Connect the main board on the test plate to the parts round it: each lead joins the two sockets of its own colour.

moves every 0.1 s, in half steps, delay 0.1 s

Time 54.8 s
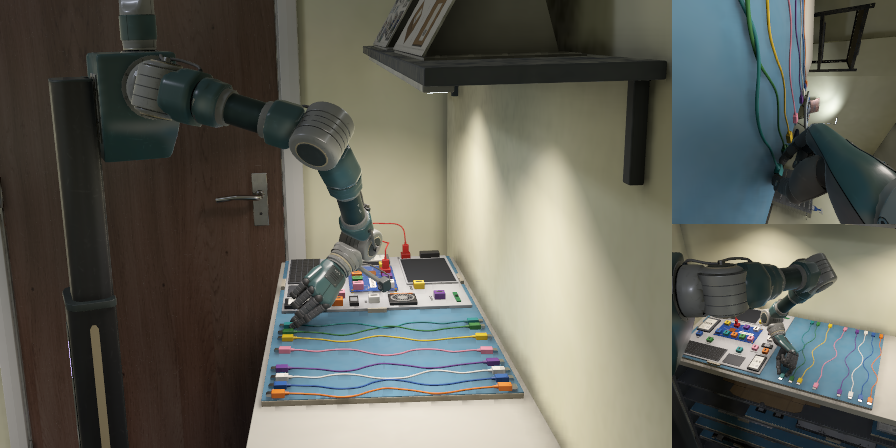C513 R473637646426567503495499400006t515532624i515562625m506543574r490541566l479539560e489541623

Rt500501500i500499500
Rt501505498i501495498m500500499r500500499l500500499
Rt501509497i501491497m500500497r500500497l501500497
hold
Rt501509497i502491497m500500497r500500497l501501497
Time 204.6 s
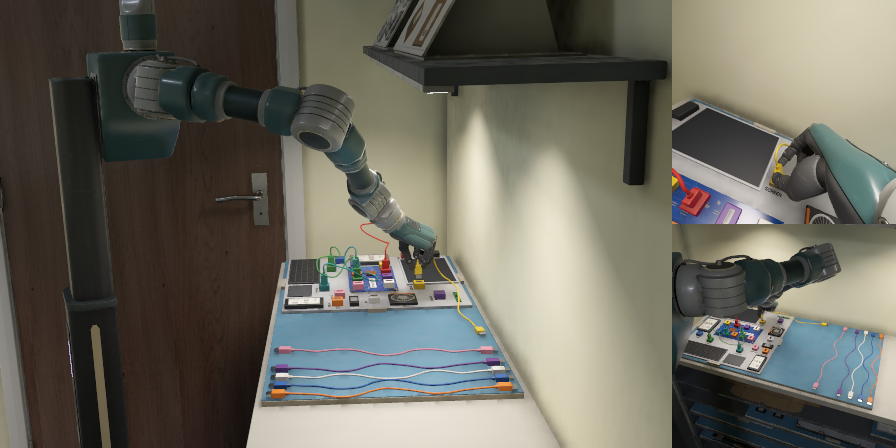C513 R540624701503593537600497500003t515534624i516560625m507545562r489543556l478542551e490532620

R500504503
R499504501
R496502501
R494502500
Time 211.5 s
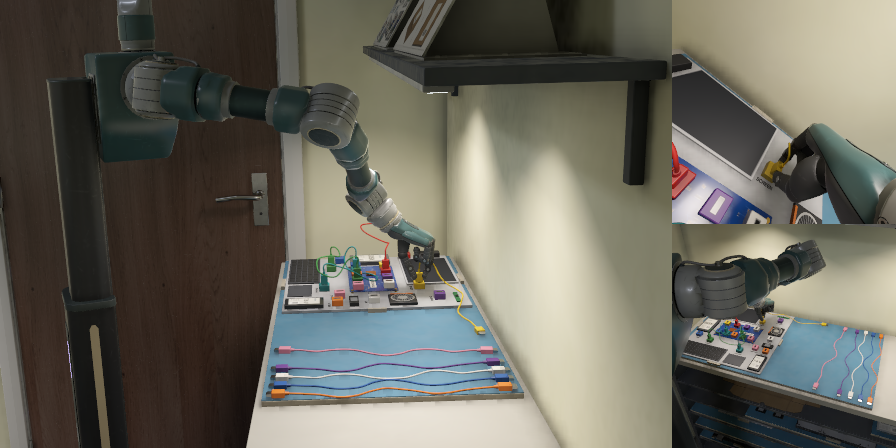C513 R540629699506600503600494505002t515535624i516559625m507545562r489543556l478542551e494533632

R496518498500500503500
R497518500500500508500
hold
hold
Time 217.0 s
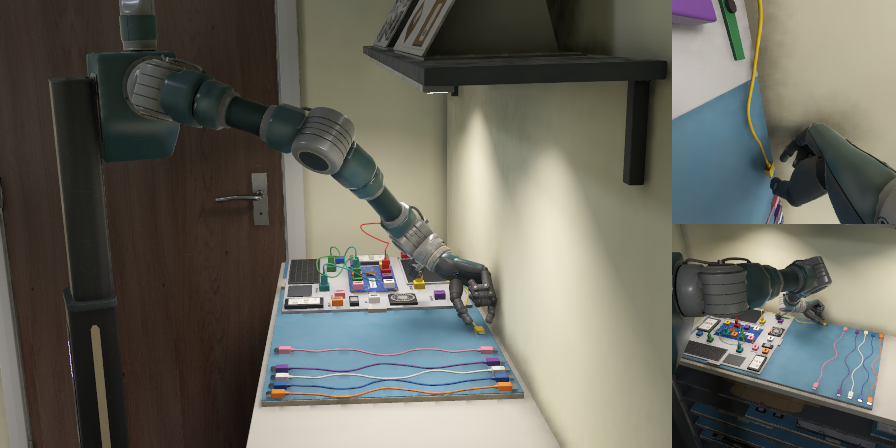C513 R563635634508568427600499510014t515527625i515567625m507544575r490540566l479539559e489543626

R497514503
R497506500
hold
hold
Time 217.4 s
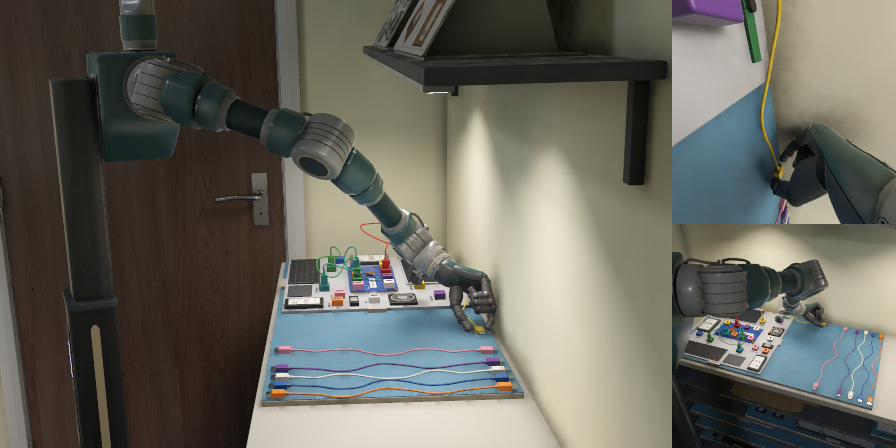C513 R563638634507568427600499509013t515527625i515567625m507544575r490540566l479539559e489546629

Rt501504500i500498500
Rt501506500i500496500
hold
Rt501506500i500495500
Rt500506499i500495500
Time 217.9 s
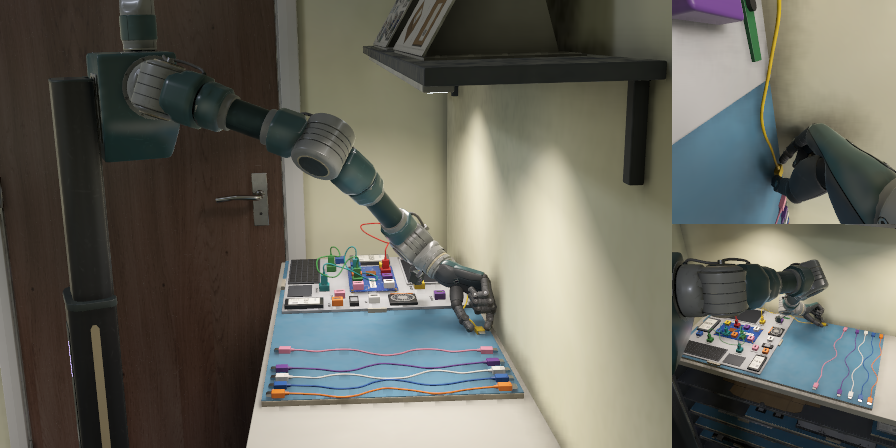C513 R563638634507568427600499509008t514531625i515564625m507544575r490540566l479539559e489546629

Rt500506499i500495500
Rt500502500i500498500
Rt501505498i501495498m500500499r500500499
Rt502510497i502491497m500500497r500500497l500500498
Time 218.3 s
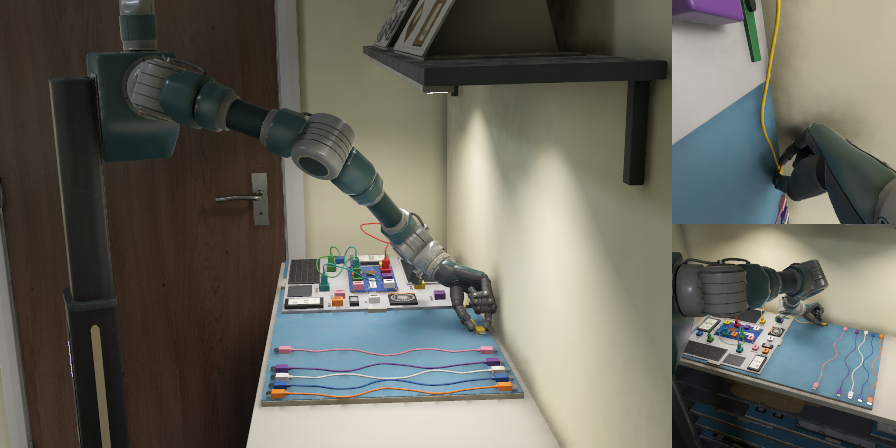C513 R563638634507568427600499509005t514533625i515561626m507544575r490540566l479539559e489546629

Rt501507498i501493498
Rt501505499i501495499m500500497r500500497l501500497
Rt501506498i501493498m500500497r500500497
Rt501505498i501494498m500500497r500500497l501501498
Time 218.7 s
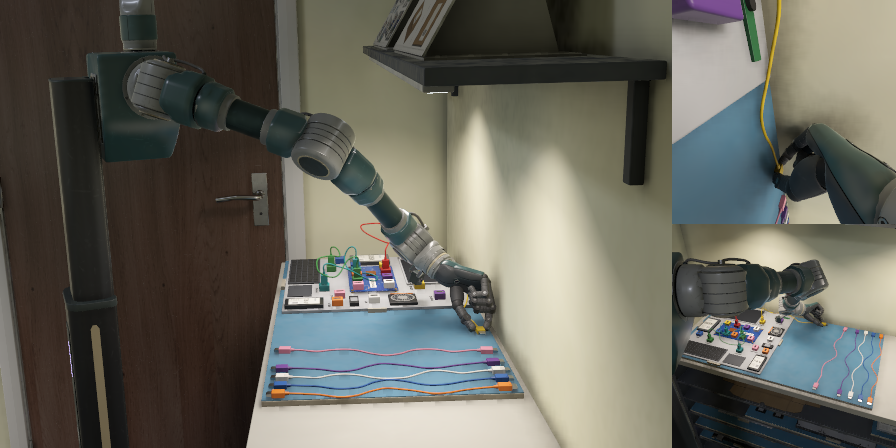C513 R563638634507568427600499509004t515534624i515561626m507544571r490540563l479539557e489546628

Rt501505499m500500497r500501498l500501498
Rm500500497
Rr500501499
hold
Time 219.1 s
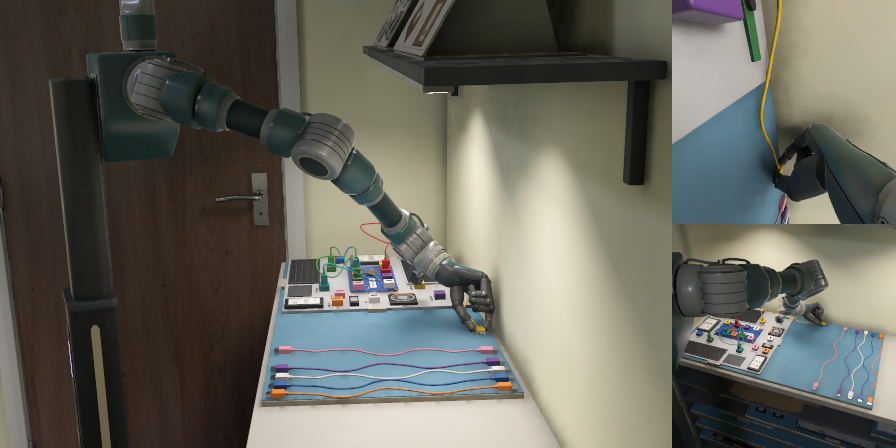C513 R563638634507568427600499509004t515534624i516561625m507544568r490541560l479541554e489546628

R496496504t501506498i501493498r500501499
R491482514t501507498i501492498m500500499r500501498l500500499
R486460529501500499500m500500498l500501498
R479436546510502499500r499501498e508456485
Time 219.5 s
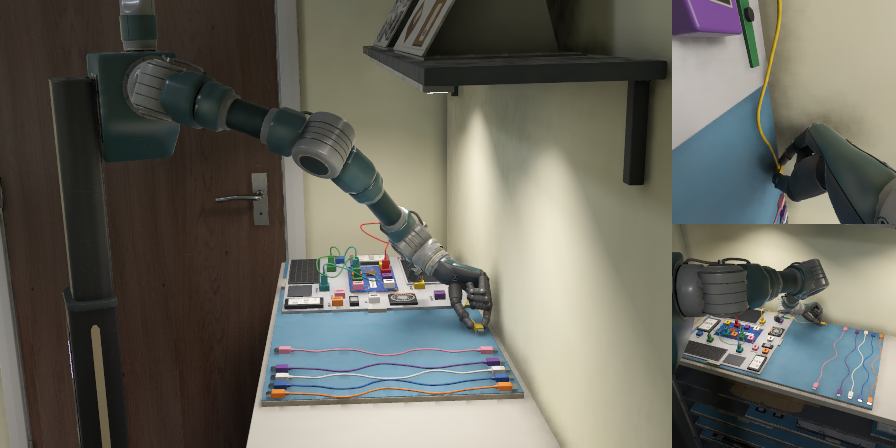C513 R562636636507568427600499509003t515534624i516561625m507544567r490542559l479541554e489545628

R473422559520502501500m500500498
R468414569524502503500t501509497i502492497r500501499l500500499
R466416570527500503500t501511497i502490497m500501498r500501499
R466420573530502503500t501512496i502488496l500500499
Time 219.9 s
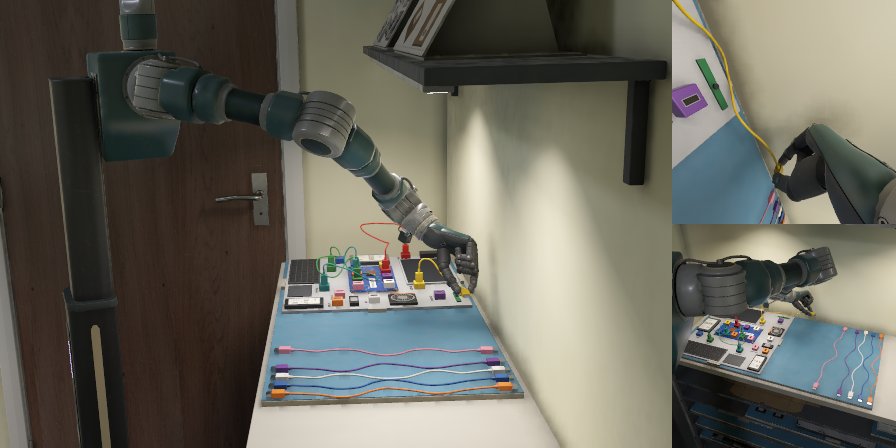C513 R557620649507577437600498508003t515534624i516561625m507544564r490543557l478541552e490535622

R466426576532502503500t501514496i501487496r500500499e497462479
R463430582534502502500t501515495i502485494r500500499e498468486
R462434583534502502500t502517495i503483494e499478493
R461440586534502502500t502514496i503486495e500480497
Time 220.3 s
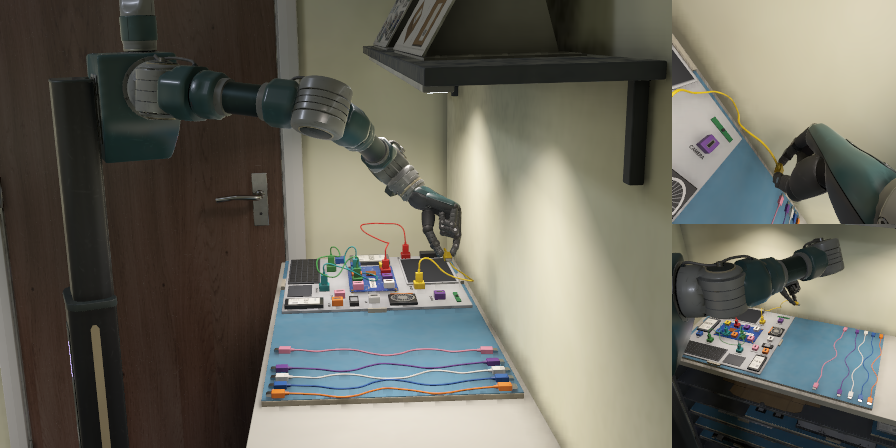C513 R550605666505590457600498507003t514535624i516560625m507545563r490543556l478542551e489528617

R461450589534500502500t502512496i502488496
R460456593534500502500t501507498i500493498
R455464594535502503500
R455474597537502502500e506506516
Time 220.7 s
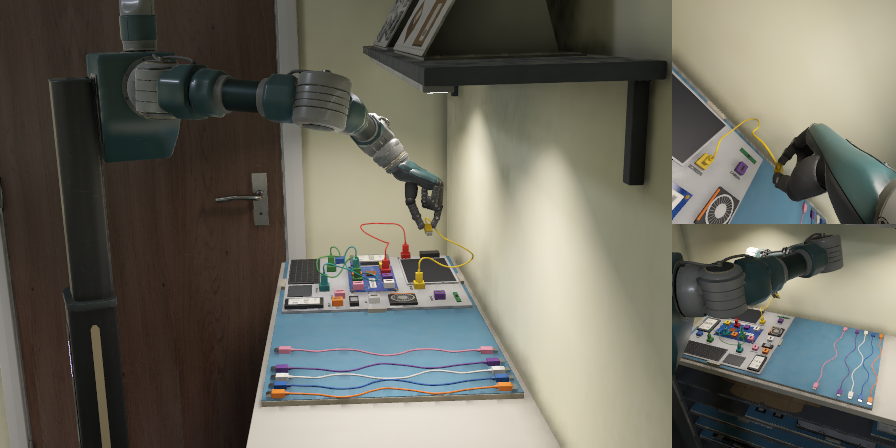C513 R542595686504598480600497506004t515534624i516561625m507545563r490543556l478542551e489525618

R455484597535500501500e509506522
R455492600535500501500
R455496600534500502500
R455498600533500500500
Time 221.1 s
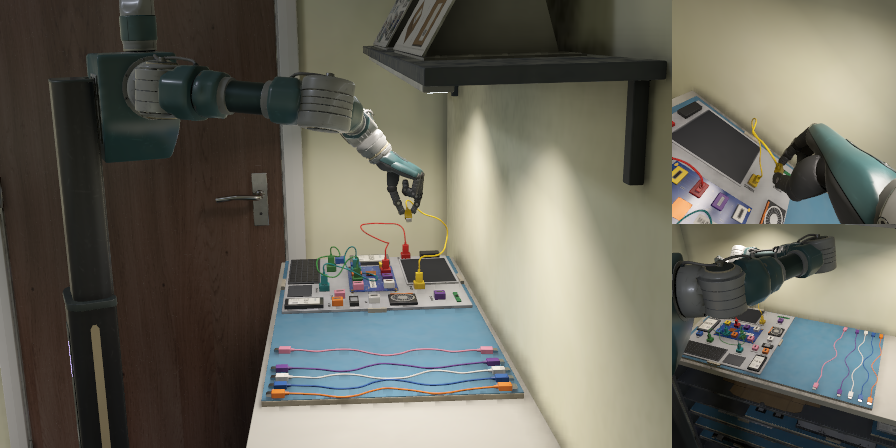C513 R533592707503600505600497505004t514534624i515561625m507545563r490543556l478542551e491526622

R455506597531500499500e509528540
R458530588530502500500e506536540
R465556575527502500500e501550537
R475578550523500501500t501508497i501491497e493560522
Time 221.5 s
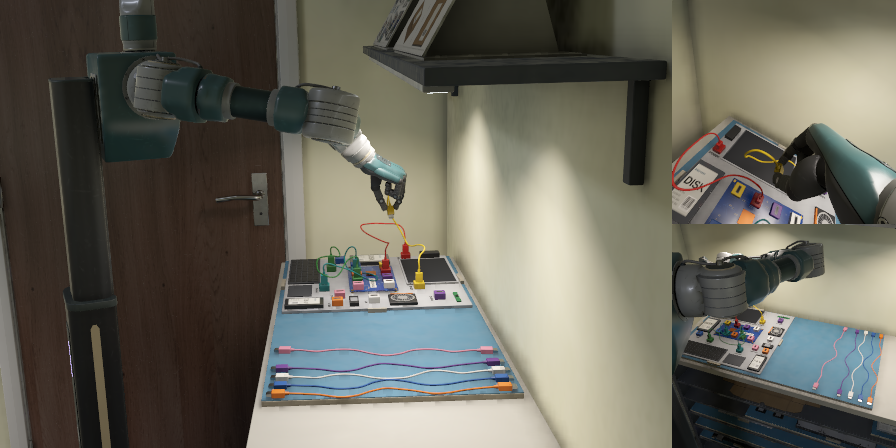C513 R525596727503596527600496503004t514534624i515561625m507545563r490543556l478542551e493533631

R484586527518500500500e488560511
R489580512t502510497i502490497
R494566505t502512496i502489496
R496548504t501508498i501493498
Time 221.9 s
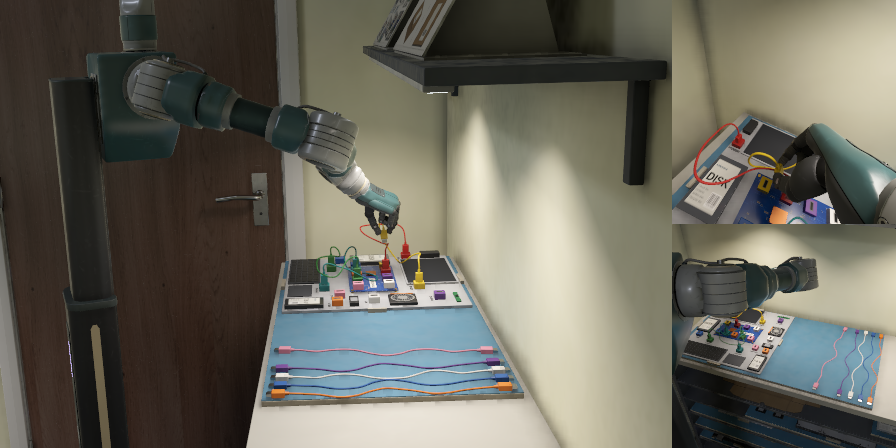C513 R523613733503593536600496502004t515534624i516560625m507545563r490543556l478542551e491545635

R496532501
R497516500
hold
hold
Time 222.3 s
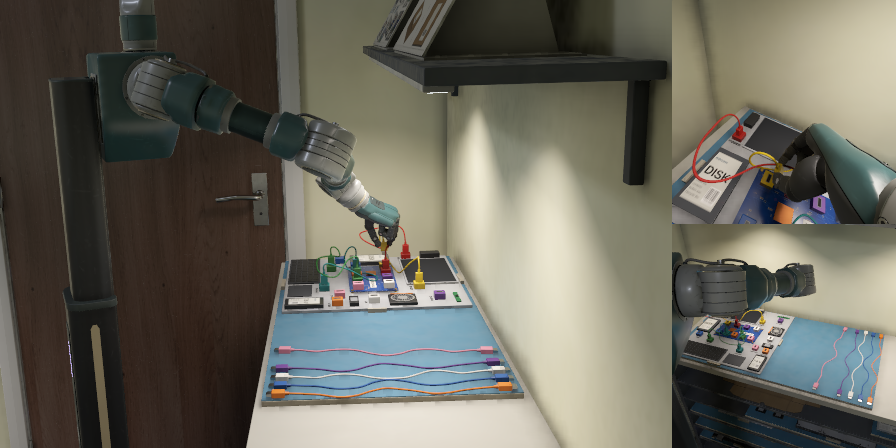C513 R523619733503593537600496502004t515534624i516560625m507545563r490543556l478542551e490549636

hold
R497502508
R496504514503500500500
R495510518506502500500
R496514517
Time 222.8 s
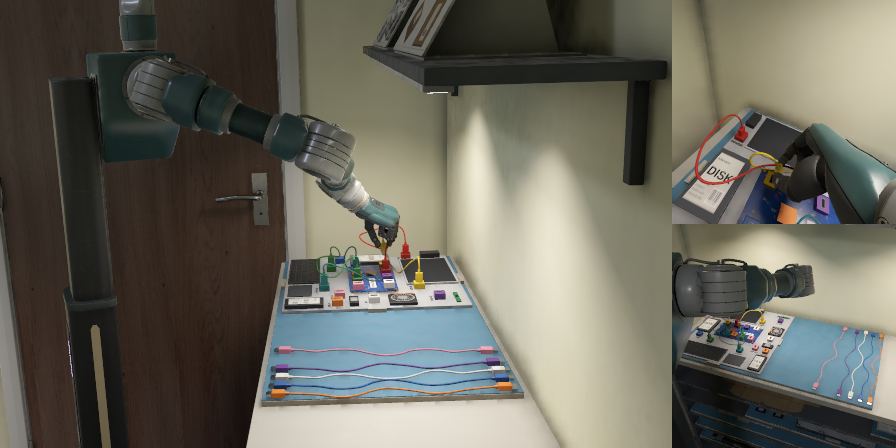C513 R523620735503593538600496502004t515534624i516560625m507545563r490543556l478542551e490550637

R496516514504502499500
R497514508504502499500e500506508
R496514504503502500500e500504506
R497508503
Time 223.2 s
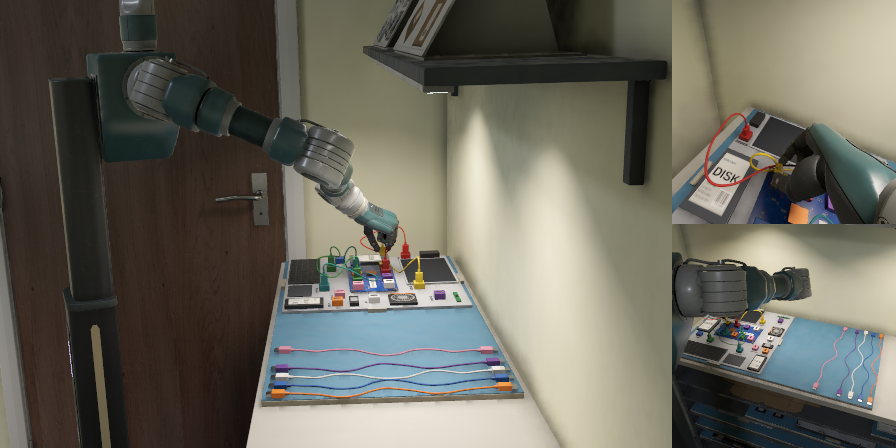C513 R522623737504591540600496500004t515534624i516560625m507545563r490543556l478542551e489553640

R499508501
hold
R497502500
R494502500
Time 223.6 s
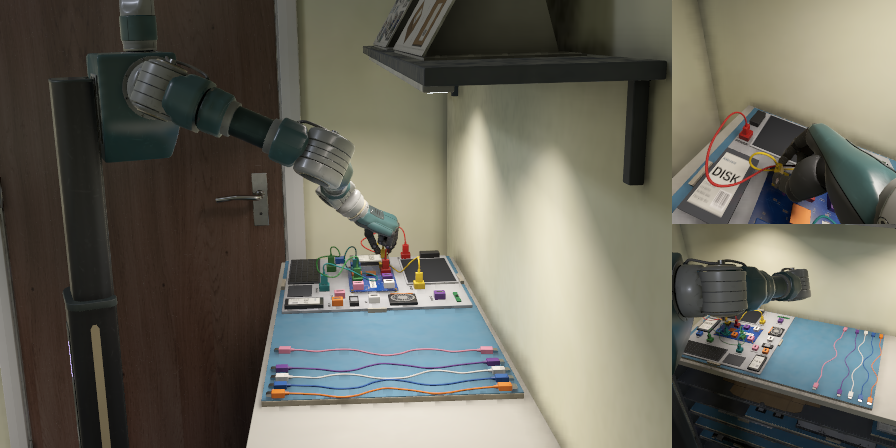C513 R523624737504591541600496500004t515534624i516560625m507545563r490543556l478542551e489553640

hold
R497502500
R497500500489498499500
R499500499477498499500
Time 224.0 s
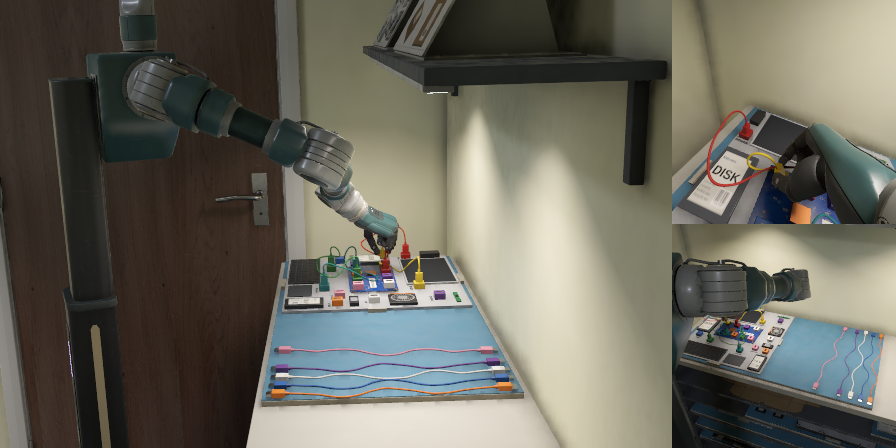C513 R522625737504592540600496500004t515534624i516560625m507545563r490543556l478542551e489554640

R499500499472496498500
R499500499470496500500
R499500496470496500500
R497500494472498498500e508482536
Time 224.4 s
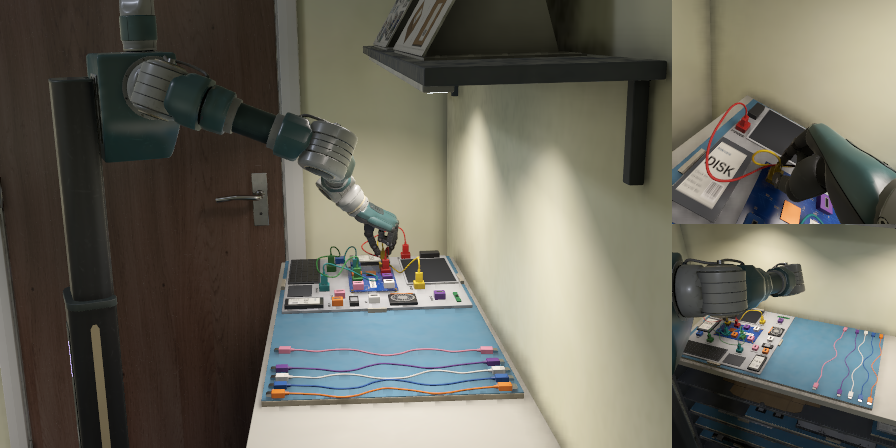C513 R522625736503598521600496504004t515534624i516560625m507545563r490543556l478542551e491551646

R497500497482498498500t501509498i501492498
Rt501508498i501493498
hold
Rt501510497i502490497
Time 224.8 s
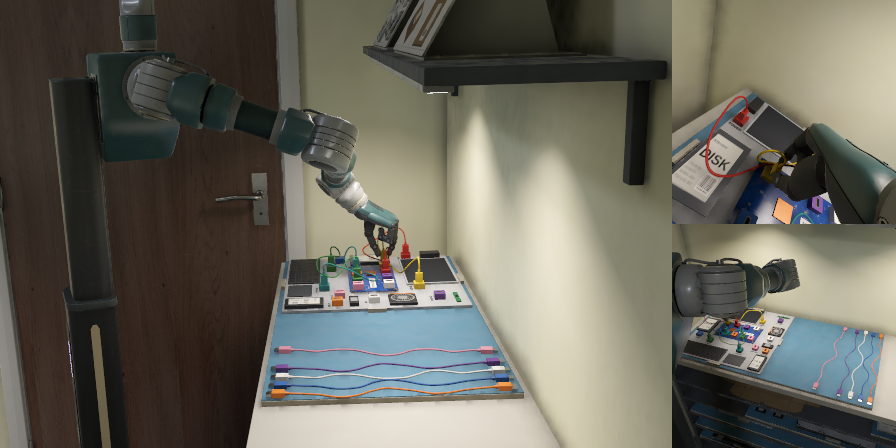C513 R522625735504599511600496505004t515534624i515561625m507545563r490543556l478542551e492548651

R497500500500502500500t500508498i501492498
R497500503500504500500
R496502504500506500500
R496502501500506497500
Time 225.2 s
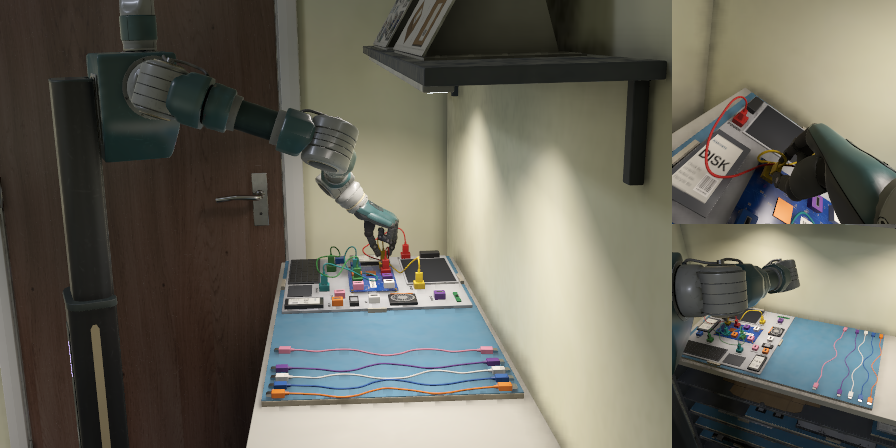C513 R522625735504599511600496504004t515534624i515561626m507545563r490543556l478542551e492548651

R496504501499502496500t501509497i502491497
R497506500499500499500t501511497i502489497
R499506499500500503500t501513496i502487496
Rt501514495i502486495
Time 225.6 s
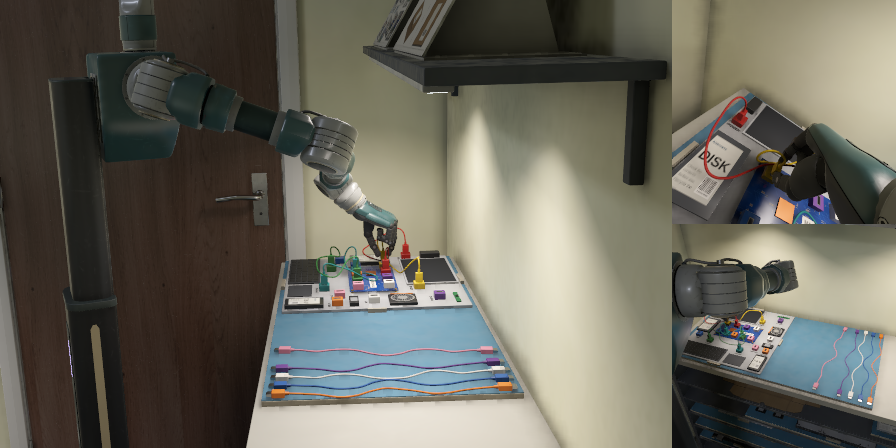C513 R522626735505599511600495502003t515535624i516561626m507545563r490543556l478542551e492549652

Rt501516495i502484495
Rt502517494i503482494
hold
hold
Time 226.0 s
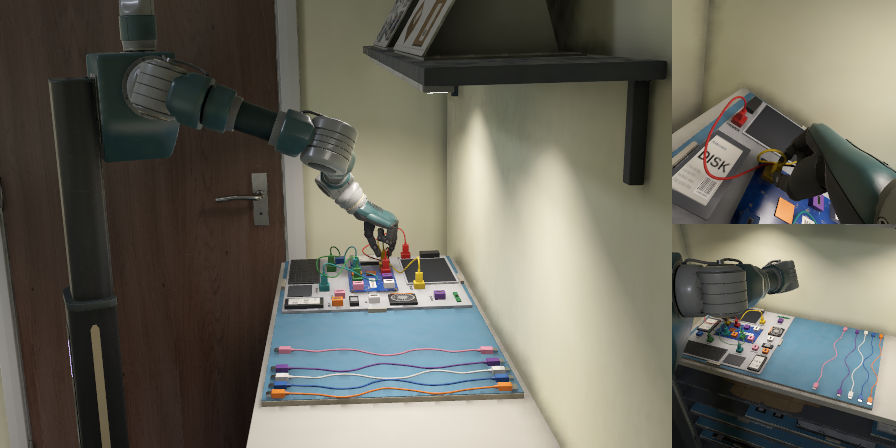C513 R522626735504599511600496502003t515535624i516561626m507545563r490543556l478542551e492549652

hold
R496502501501502499500
R496502501503504497500t503526489i504474488
R494504500501504499500t504533484i506467483
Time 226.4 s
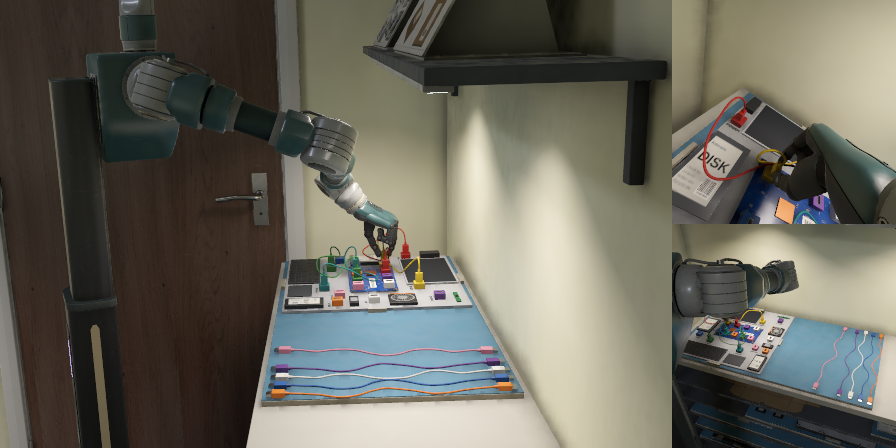C513 R522626735505599512600495501002t515535624i517561626m507545563r490543556l478542551e492549652

Rt504534484
R496510498500500497500i507467483
R494514500
R494516500500500497500
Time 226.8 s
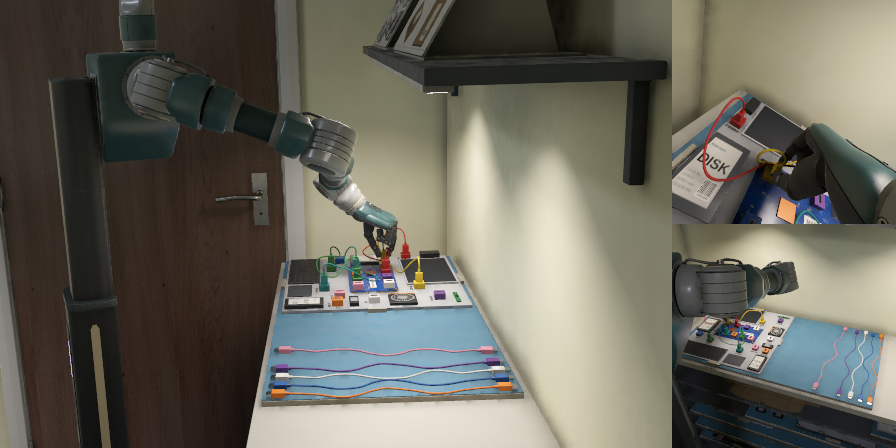C513 R522626735507599513600493499002t515536624i516560625m507545563r490543556l478542551e492550652

R496518498
R495520497497500494500
R493520495498500491500
R499514499498500504500
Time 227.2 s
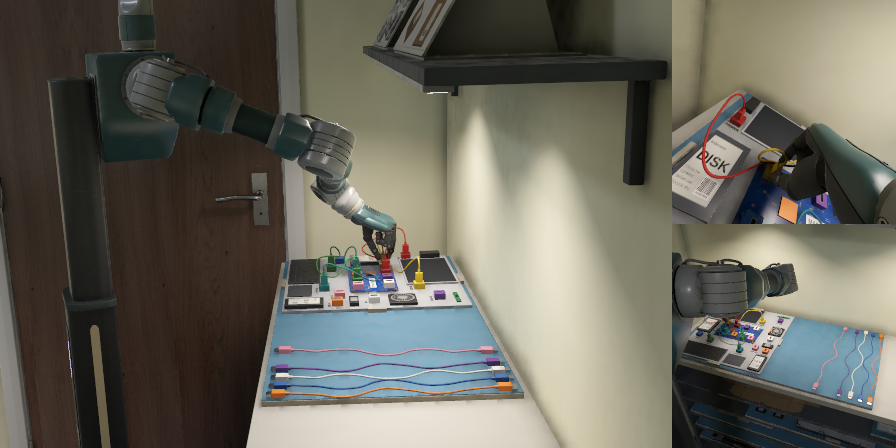C513 R522628735510599512599490499002t515536624i516560625m507545563r490543556l478542551e491552652

R501514499499500517500e503492500
R497514500500500506500
R491514502499500487500
R496516501497500497500
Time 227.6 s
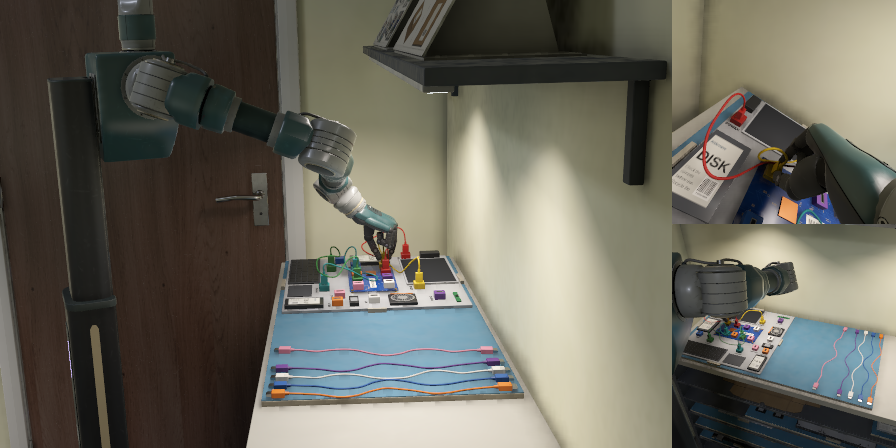C513 R522628735508599513600492499001t515536624i515560625m507545563r490543556l478542551e491550652

R500516500499500514500
R497516497500500506500
R492516497499500487500
R493516498498500491500
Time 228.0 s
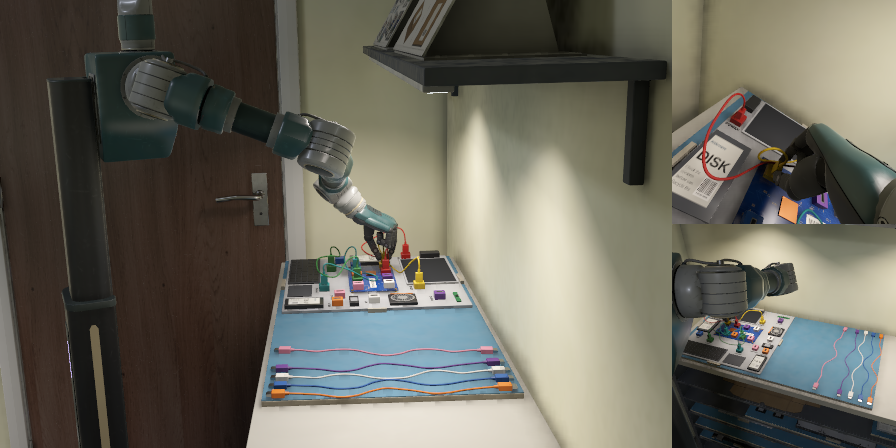C513 R522628735508599513600492499001t515537624i515561625m507545563r490543556l478542551e491551652

R496516498498500504500
R497516500500500508500
hold
hold
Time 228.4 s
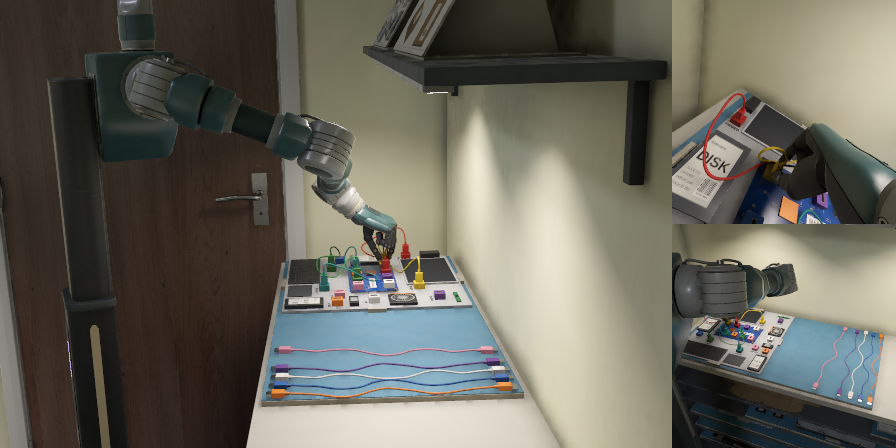C513 R522628735508599513600492499001t515537624i515561625m507545563r490543556l478542551e491552652

R497506500t504530486i506468485
R496498501500500500500t503523491i505476490m500500499l500501499e503492497
R497494503t502516494i503482493
R497492503t502513496i503485495
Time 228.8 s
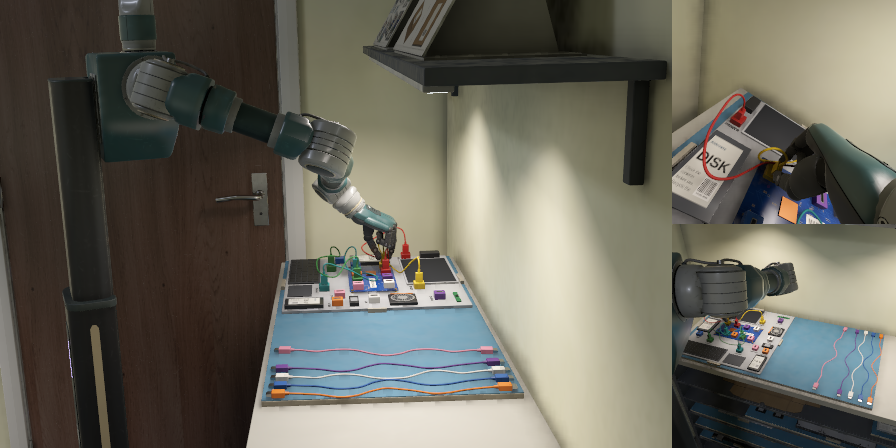C513 R522627735507599513600493499002t515536624i515561626m507545563r490543556l478542551e491551652

R496492501t501510497i502488497
Rt501508498i501491498m500500501l501499501
Rt501507498i501492497r500500501
Rt501506499i501492498m500499503r500499502l501499502
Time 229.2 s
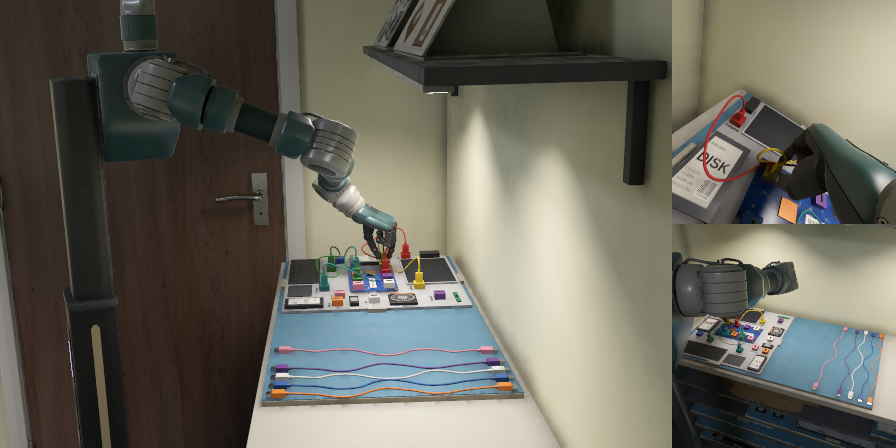C513 R522627735507599513600493499003t515535624i515562626m507545563r490543556l478542551e491550652

hold
Rt501503499i501495499m500498503r500499502
Rt500497499i500500499m499498504r500500504l501497503
Rt501493499i500504499m499500507r500499504l500499504
Rt500492500i499504499m499501505l500499503
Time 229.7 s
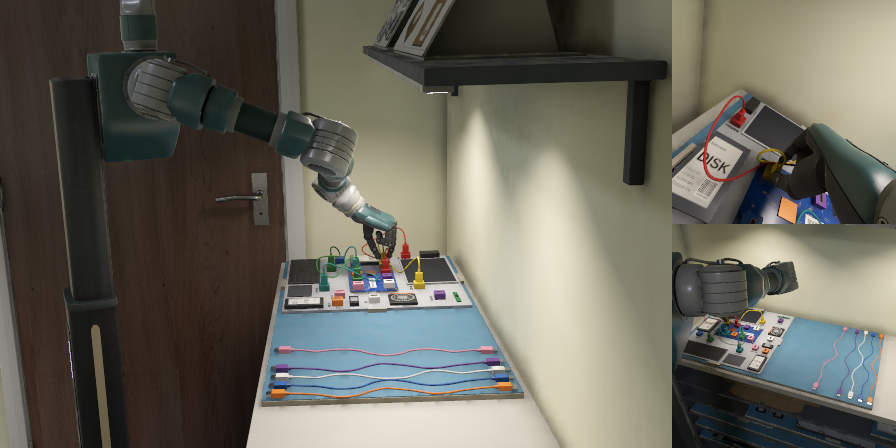C513 R522627735508599513600493499003t515534625i515562626m507543566r490542559l479540553e491550652

Rt500494500i499504499m500501504r500498504l500500502
Rt500498500i500502500m500500502l500500502
Rm500500502r500499503
Rm500500502l500500502
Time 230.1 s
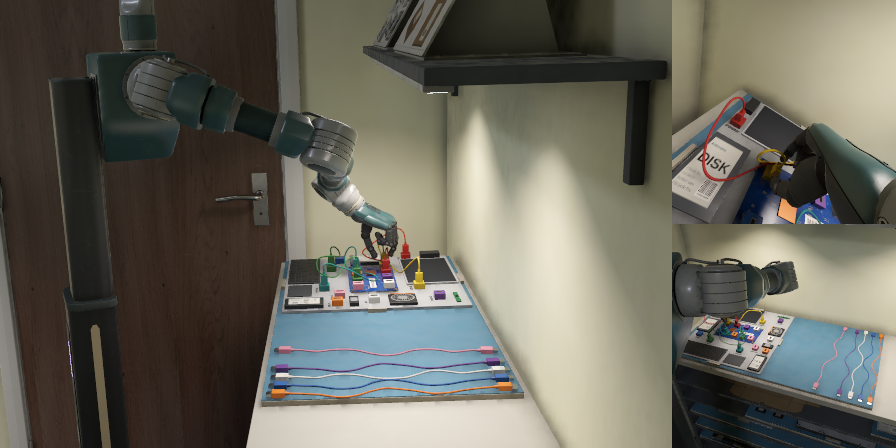C513 R522626735508599513600492499013t515527624i515567625m506544572r490540564l478539557e492550652

R497498500r500501501
R497492500
R499474501l501500501
R497452500
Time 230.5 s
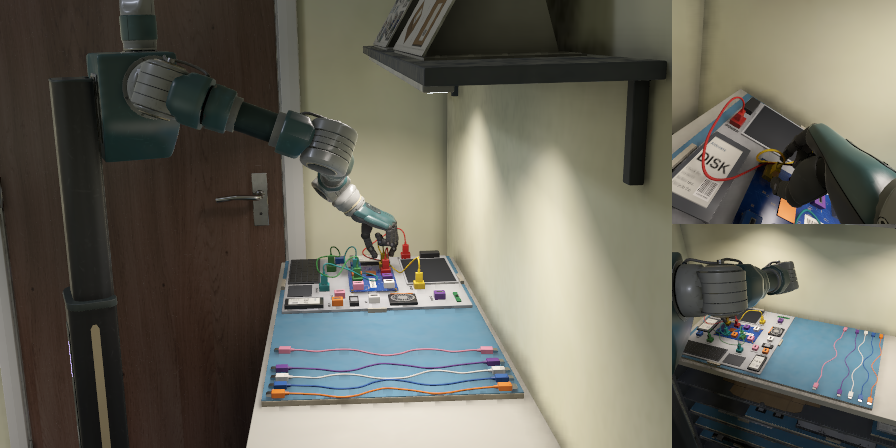C513 R522626735508599513600493499013t515527624i515567625m506544574r490540566l478539559e492550652

R496422498497506500500e513460494
R495400494493512501500e517444504
R492390488489518502500
R489396475486522502500
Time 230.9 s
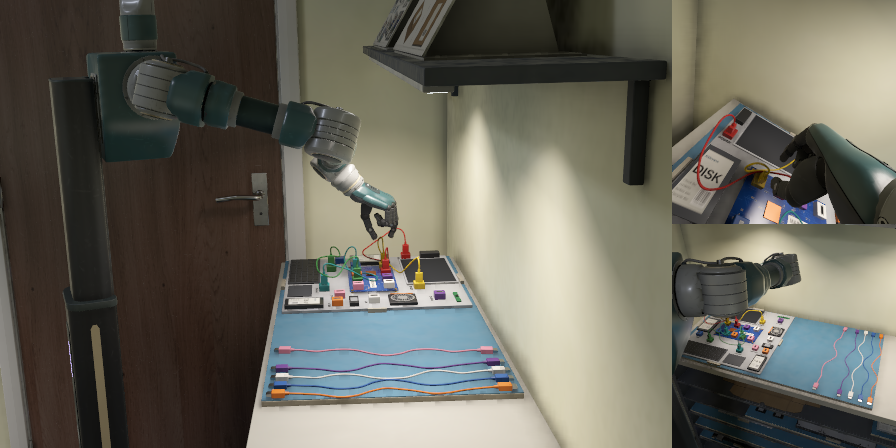C513 R522611734508599511600493495013t515527624i515567625m506544574r490540566l479539559e494542651

R481414452484524503500
R475436431484526503500
R469466412483526505500e502478463
R467488403484528506500e498490456
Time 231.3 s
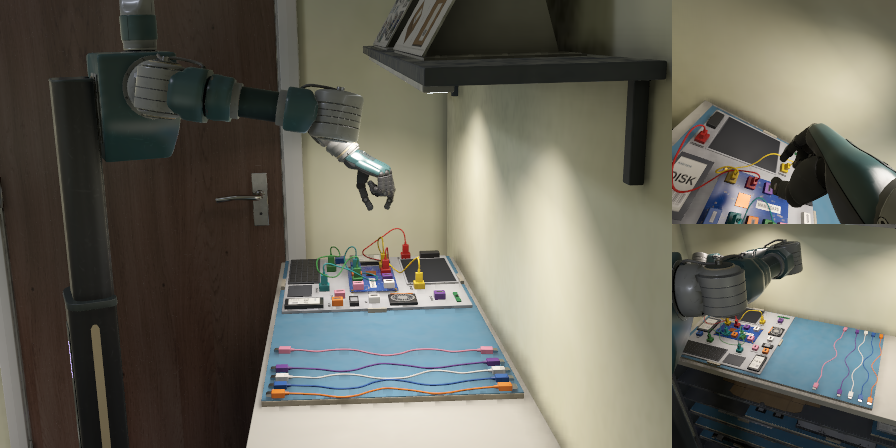C513 R519593725507600499598493480013t515527624i515567625m506544574r490540566l479539559e496534648

R466500399483528508500e498480456
R466502399483528508500e499460460
R466500399483530508500e499444463
R467500398484532509500e498436464
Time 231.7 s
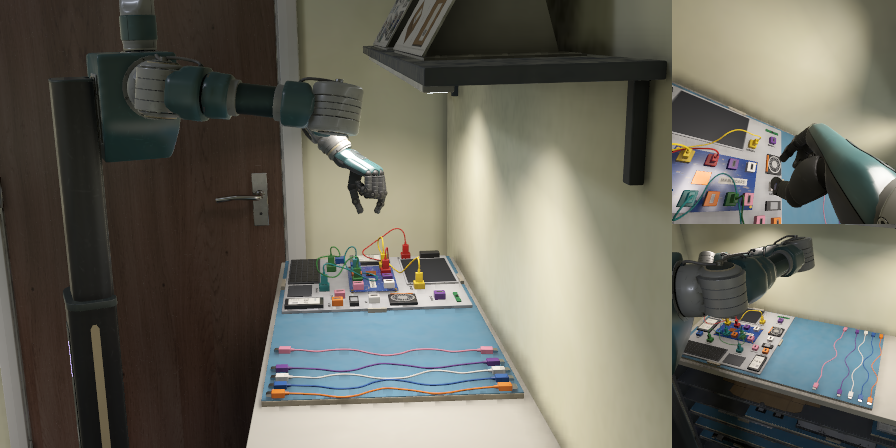C513 R512592703501599487592494462013t515527624i515567625m506544574r490540566l479539559e495529639

R467500395482532510500
R467500395482532513500
R467500395484532515500
R467502395485532513500
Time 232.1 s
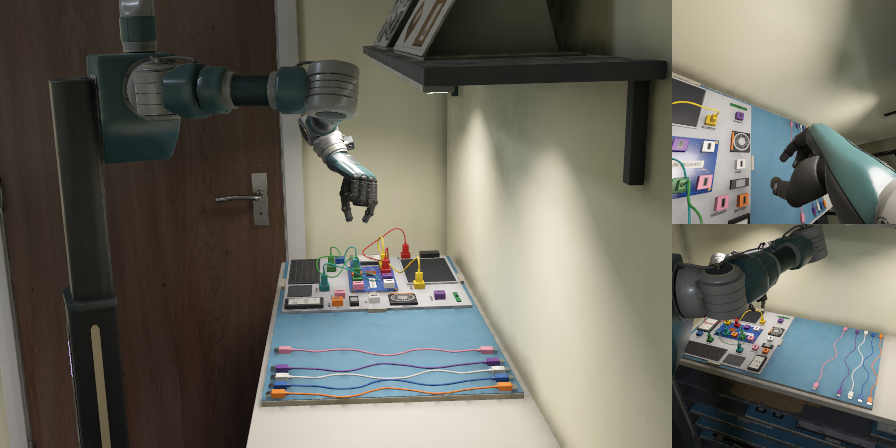C513 R505592682490597477582495443013t515527624i515567625m506544574r490540566l479539559e494521629

R469502396485532513500
R467500398486532515500
R467500398486532515500
R467500395488532516500
